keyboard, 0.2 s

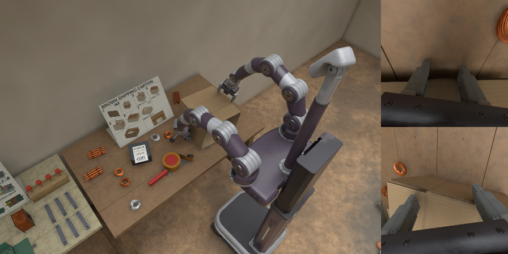R 212 1298 1278, -17 95 25, 77 29 -57, 94. L -39 1471 1087, 16 93 33, -55 -19 81, 50. Base. Camera 1494, -1 78 62, 100 1 0

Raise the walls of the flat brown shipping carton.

R> a29 r2 s23 i3 q12 l3 L> a1 r2 s1 i6 e1 l2
